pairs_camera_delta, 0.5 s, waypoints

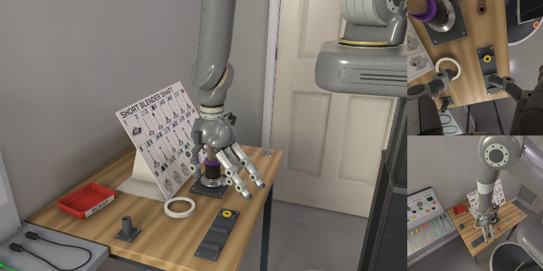R 25 113 859, 2 92 38, 77 23 -59, 71, tips 0 -57 176, 30 124 157, 0 37 165, -30 125 157. Base. Camera 1326, -1 -93 -38

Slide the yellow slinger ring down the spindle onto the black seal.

position x=+16 y=+25 z=+2 rotation rx=-0.4 ry=-3.8 rz=-1.3 grip=-30 thumb thumb_x=+0 thumb_y=+23 thumb_z=-17 index index_x=+0 index_y=+0 index_z=+0 middle middle_x=+0 middle_y=-10 middle_z=-5 ring ring_x=+0 ring_y=+0 ring_z=+0 | base forward=+0 left=+0 turn_left=+0.0
